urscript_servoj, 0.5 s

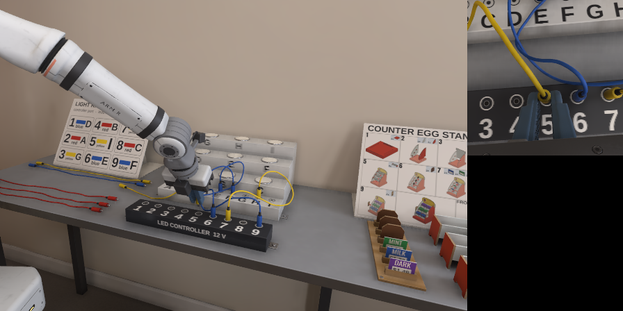R joints -25 16 112 42 35 -77, 519 306 90, 18 50 -84, 94 -34 0, 12. Torso joints 314. Base. Camera 584 -418 427, 4 96 -29, 100 -3 3
servoj([-0.4341, 0.2800, 1.9583, 0.7244, 0.6120, -1.3353])
rq_move(228)
set_torso([0.314])
set_base([0.000, 0.000, 0.0000])

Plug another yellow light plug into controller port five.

servoj([-0.4342, 0.2954, 1.9639, 0.7435, 0.5960, -1.3587])
rq_move(255)
set_base([0.000, 0.000, -0.0002])
